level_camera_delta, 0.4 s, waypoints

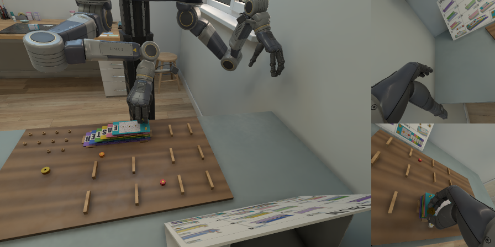R -118 440 577, 0 100 0, -17 0 -99, 13, tips 14 33 124, 24 60 125, 6 62 126, -10 42 56, -22 41 51. L 333 279 745, 3 100 -3, -56 4 83, 96, tips 15 12 123, 21 -106 124, 4 -106 125, -13 -107 122, -28 -104 102. Base. Camera 1311, 5 62 79, 100 -8 0

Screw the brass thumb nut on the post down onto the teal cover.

R498499500500504501508t501495500i499505500m500504500r500500500l500500500 L499500501t500500500 B500500500
